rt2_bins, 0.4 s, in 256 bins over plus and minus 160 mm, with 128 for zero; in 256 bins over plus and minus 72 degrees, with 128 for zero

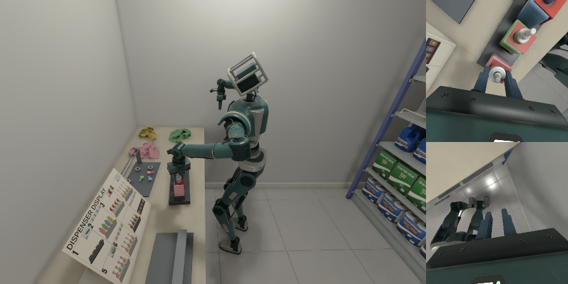R 332 -333 281, 1 0 -100, 18 -98 0, 22. L 260 486 163, 16 -12 -98, -63 -78 0, 32. Base. Camera -207 1205 883, 31 -81 -50, -93 -38 4

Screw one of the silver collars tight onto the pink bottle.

0 128 128 128 128 128 128 205 128 128 128 128 129 68 189 128 128 128
